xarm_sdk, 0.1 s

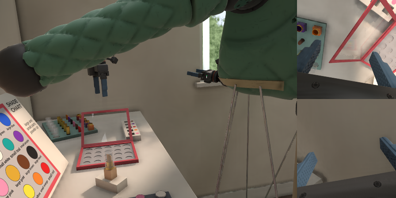R 510 -451 1002, 99 -2 16, -2 -100 1, 110. L 661 166 980, 0 0 -100, -91 41 0, 85. Base. Camera -110 883 1155, 57 -79 -20, -82 -58 -5
right.set_servo_cartesian([510.5, -450.5, 1002.3, 4.8, -80.5, 174.3])
right.set_gripper_position(850)
left.set_servo_cartesian([660.6, 165.6, 980.4, -180.0, 0.1, -114.5])
left.set_gripper_position(657)
base.move(0.0, 0.0, 0.0)

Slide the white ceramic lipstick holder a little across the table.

right.set_servo_cartesian([510.8, -450.2, 1002.4, 4.8, -80.5, 174.1])
left.set_servo_cartesian([659.8, 153.5, 976.1, -180.1, 0.1, -123.5])
